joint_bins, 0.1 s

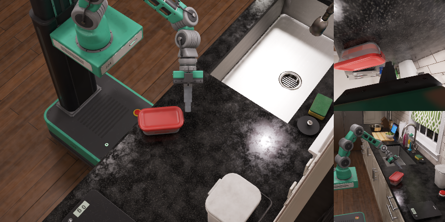R joints -21 17 15 104 52 14 44, 613 -66 1012, 51 -62 -59, 77 63 0, 0. Torso joints 528. Camera 1107 -859 2531, -31 41 -86, 78 62 2

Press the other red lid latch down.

127 124 127 130 129 130 126 58 128
